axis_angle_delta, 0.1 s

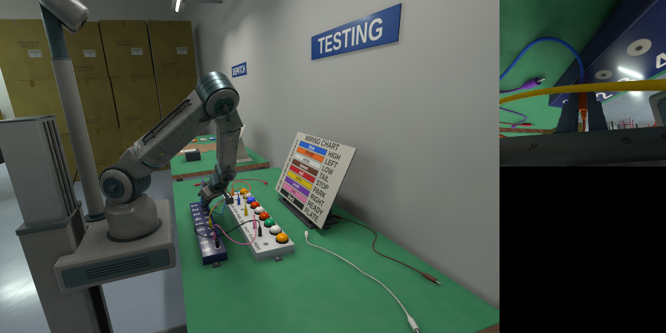R 309 217 50, -35 54 -77, -83 -56 -2, 10. Base. Camera 196 -852 514, 28 92 -28, 95 -30 -6

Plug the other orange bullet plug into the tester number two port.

position: 0.0 0.0 0.1; rotation: 0.41 -0.57 -0.71 0.7; gripper: 2.7
base: 0.0 0.0 0.0
